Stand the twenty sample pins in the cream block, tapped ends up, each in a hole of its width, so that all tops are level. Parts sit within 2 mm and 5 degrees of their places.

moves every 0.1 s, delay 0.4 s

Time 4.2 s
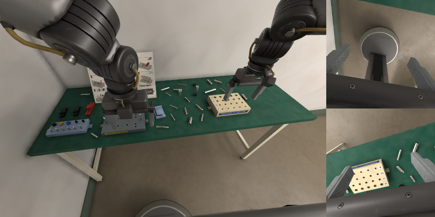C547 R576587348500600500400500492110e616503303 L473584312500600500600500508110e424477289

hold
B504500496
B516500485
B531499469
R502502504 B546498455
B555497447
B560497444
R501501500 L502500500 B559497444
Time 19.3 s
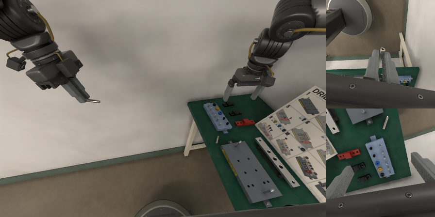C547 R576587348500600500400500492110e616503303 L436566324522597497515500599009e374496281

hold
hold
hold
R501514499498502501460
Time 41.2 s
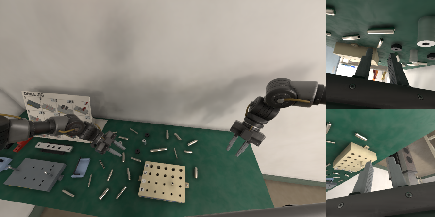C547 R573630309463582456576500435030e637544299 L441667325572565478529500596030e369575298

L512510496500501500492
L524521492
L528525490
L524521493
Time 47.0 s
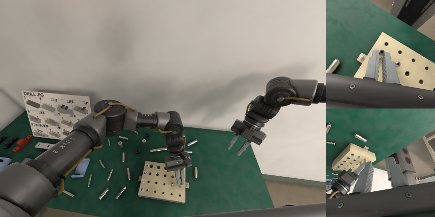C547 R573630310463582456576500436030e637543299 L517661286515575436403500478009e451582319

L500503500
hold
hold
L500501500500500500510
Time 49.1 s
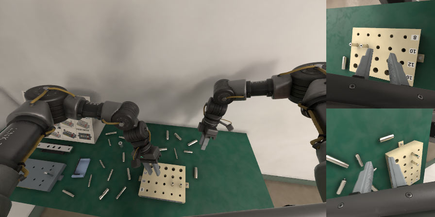C547 R544647324484590459482457412030e605552326 L485646292533585458415546527030e408569321

R462520518502541474500e433509511 L436488506528524486500
R460521519503535478500e431511506 L437488506527523489500
R465519518503525484500e439511501 L437488506526521491500
R473515514 L437487505525519493500
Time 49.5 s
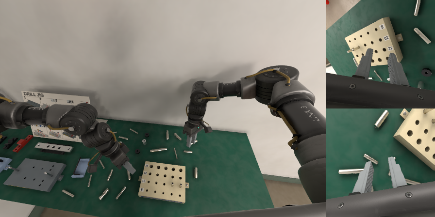C547 R532654331497592462422474443030e585559333 L460640295545587478445546570030e375562306

R484509509 L440488505522516495500
R493504504 L444488504518513496500
L455489504511508498500
L467492503505504499500
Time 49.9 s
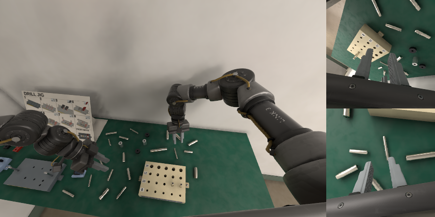C547 R517661338507593464402500481030e560563336 L436636297553584495476521595030e350558277

L480495502
hold
hold
L501500500
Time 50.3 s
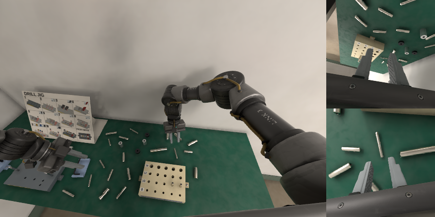C547 R514663339507593464402500482030e553565336 L415631299557582505491501600030e339555250

hold
R501503499500501500490
R502516494
R502530488
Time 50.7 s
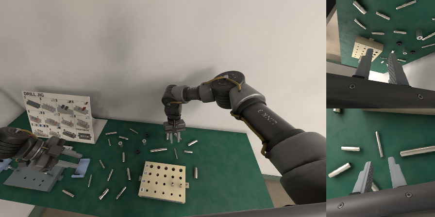C547 R514663339507593464402500481030e553565335 L411630299558582504492500600030e339554246

R503535486
R502530488501500500500
R502521492
R501514495
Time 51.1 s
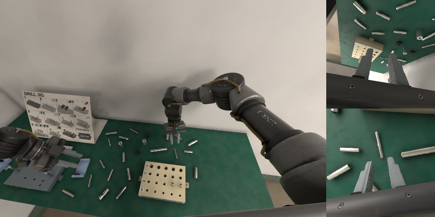C547 R514667338506593464402500482020e553567335 L411630299557582504492500600030e339554246

R500507498
R500503499500500500480
hold
hold
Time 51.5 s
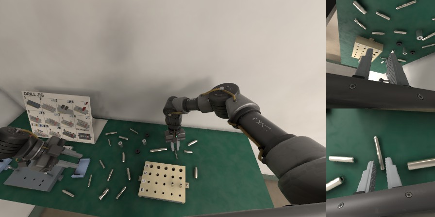C547 R515677334507593465402500482020e553576333 L411630299557582504492500600030e339554246

hold
hold
hold
R500485497
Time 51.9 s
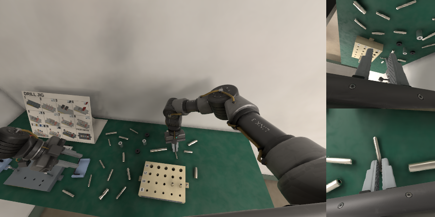C547 R515679333507593465402500482007e553577333 L411630299557582504492500600030e339554246

R499469494500498501500
R498452487500494508500e532467509
R497445477500489516500e551464506
R496442468503483527500e572469500
R494446461506477536500e579481492
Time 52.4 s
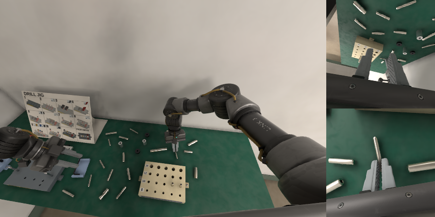C547 R515676333507594465402500482007e554576333 L411630299557582504492501600030e339554246

R493454456510473541500
R492463454514472543500
R491473453519473543500
R491480454524475542500
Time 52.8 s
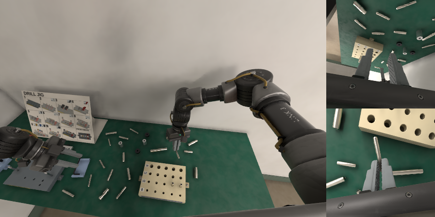C547 R514657325493594467407482469007e572563335 L411630299558582504492501600030e339554246

R492487455528478540500
R494492457530482538500
R495501459532486534500
R496509462532489531500
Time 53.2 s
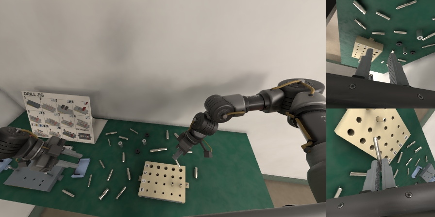C547 R510641306448582476453449429007e603565326 L411630299557582504492500600030e338554246

R497519464530492526500e525548437
R498530470524496520500e513540448
R499535478516498513500
R500533486
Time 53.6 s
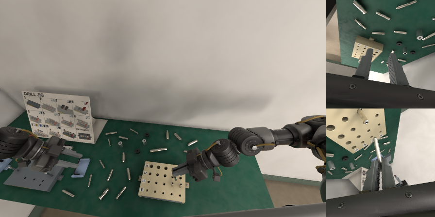C547 R507639289418556488495471404007e624584305 L411630299557582504492500600030e338554246

R501523494
hold
R500504499
hold
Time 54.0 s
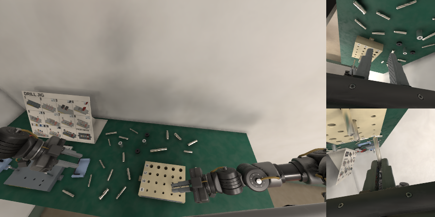C547 R507650278407536495505499400007e631601285 L411630299557582504492500600030e338554246

R500500499
R500500500
R500502500
R500504500501500500500
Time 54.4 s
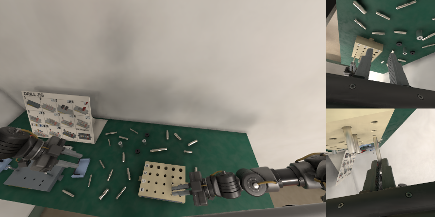C547 R507654277407536496505500400007e630604282 L411630299557582504492500600030e339554246

R501506500
R501506500
R500506500
R500506500
R500506500
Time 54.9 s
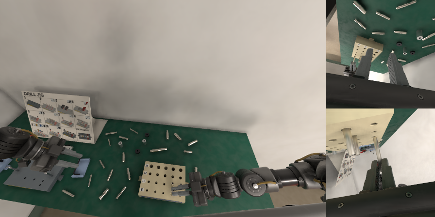C547 R507655277407536496505500400007e629604282 L411630299557582504492500600030e339554246

R500506500
R500506500
R500505500
R500506500
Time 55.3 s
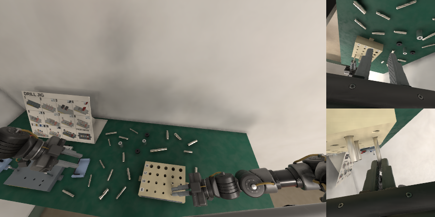C547 R507657277407536496505500400007e629605282 L411630299557582504492500600030e338554246

R500506500
R500506500
R500505500
R500506500
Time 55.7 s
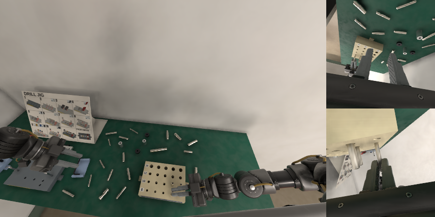C547 R507659277407536496505501400007e628606281 L411630299557582504492500600030e339554246

R500506500
R500506500
R500505500
hold
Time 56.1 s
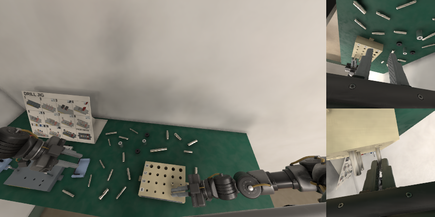C547 R507662277407536496505500400007e628607281 L411630299557582504492500600030e339554246

hold
R501501500
hold
hold
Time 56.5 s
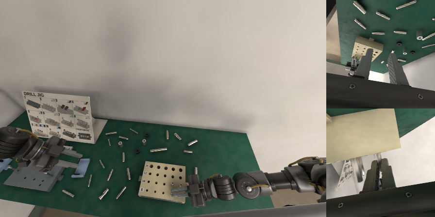C547 R507664277407536496505500400007e627608281 L411630299557582504492500600030e339554246

R500501500500500500510
R500501500500500500507
hold
hold
R503495500
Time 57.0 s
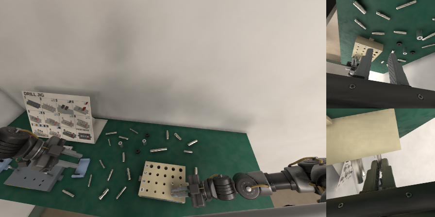C547 R507664277407536496505501400007e627608281 L411630299557582504492500600030e339554246

R508487500
R513481503503499500500
R514477507508497499500
R516478513519493498500
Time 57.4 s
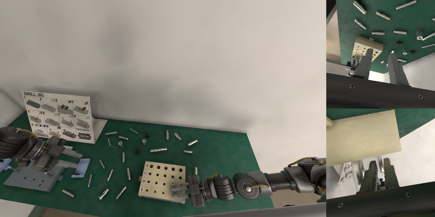C547 R507665277407536496505500400014e627608280 L411630299557582504492500600030e339554246

R517481518532488497500e514474507
R518486521541484496518e513474507
R518491523544482496500e511476506
R518496523544481496500e509480504
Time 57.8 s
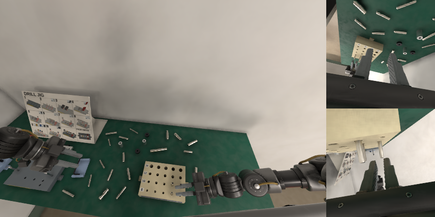C547 R511658278407536496506505400014e631603280 L411630299557582504492500600030e338554246

R518499523545480495500e508482503
R518501523545480494500e507484502
R518502523544479494500e505485503
R518504523542478494500
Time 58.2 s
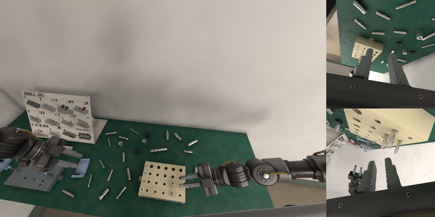C547 R519652287410543498529557423025e637593282 L411630299557582504492500600030e339554246

R518505524542477494500
R518507525542476493500
R519508526542475493500
R519509526541475492500
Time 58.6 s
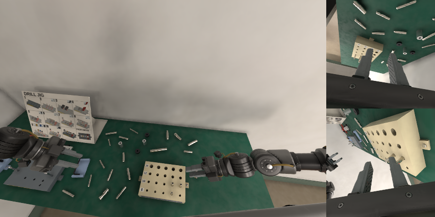C547 R525652295413549501547584472032e639586284 L411630299557582504492500600030e338554246

R520511527541474492500
R520512528540473492500
R522513530540472492500e497492510
R523515532537473491500
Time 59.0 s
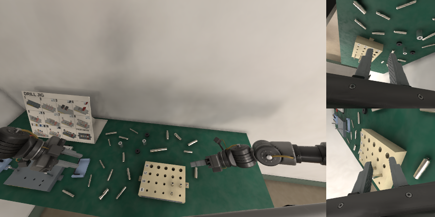C547 R533655306417556504552573544032e640582285 L411630299557582504492500600030e338554246

R524517533534475491500
R522517529525481494500
R518514522514489497500
R511509514505496498500
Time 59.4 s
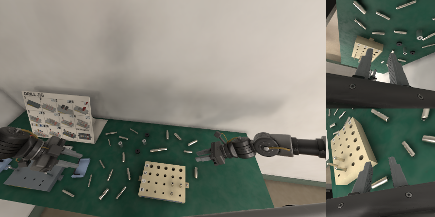C547 R542660318422562507532530590032e640579287 L411630299557582504492500600030e338554246

hold
hold
R500500500
hold
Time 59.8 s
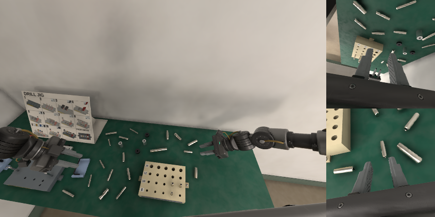C547 R549666328425565508512501599032e638579291 L411630299557582504492500600030e339554246

R499502500500500500492
R487511502500500501500
R476521503
R470524503
R475521503
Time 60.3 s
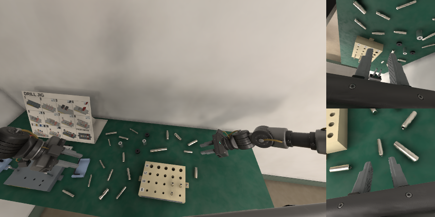C547 R550667329425566508511500599032e638579291 L411630299557582504492500600030e339554246

R482515502
R490510501
R495504500
R498502501500500500476
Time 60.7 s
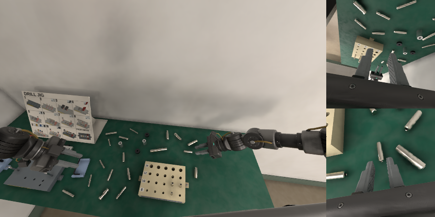C547 R544672330425565508511500599024e632585296 L411630299557582504492500600030e338554246

hold
R500500500
hold
hold
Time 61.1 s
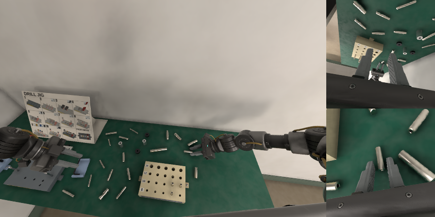C547 R538678331425565508511500599024e628589298 L411630299557582504492500600030e338554246

hold
hold
hold
R495487498499500499500
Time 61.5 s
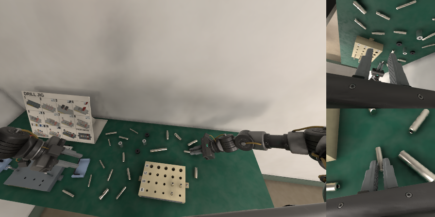C547 R537678331425565508511500599011e628589298 L411630299557582504492500600030e339554246

R487473494495501498500
R474462487481506494500
R463460479467512489500e479477535
R456464476459517483500
R454472475457519478500
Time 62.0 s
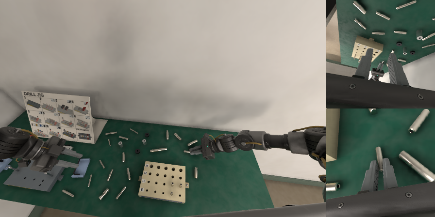C547 R537677331425566508511501599011e628589298 L411630299557582504492500600030e338554246

R454479474457521474500
R455483474459522471500
R455486474462524468500
R456490474466523465500
